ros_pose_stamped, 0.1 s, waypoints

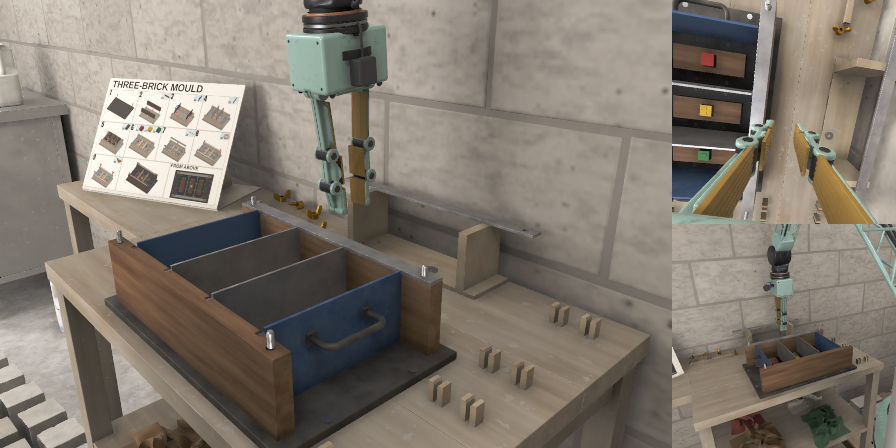R 804 -28 172, 8 -1 -100, 99 -10 8, 34. Base. Camera 163 -611 448, 68 65 -35, 69 -73 -2
pose: {position: {x: 0.8037, y: -0.0280, z: 0.1716}, orientation: {x: 0.742, y: 0.669, z: 0.028, w: 0.032}}
gripper: {position: 0.0342}
base: {forward: 0.0000, left: 0.0000, turn_left: 0.000}

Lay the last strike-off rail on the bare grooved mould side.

pose: {position: {x: 0.8548, y: -0.0285, z: 0.1758}, orientation: {x: 0.741, y: 0.669, z: 0.034, w: 0.039}}
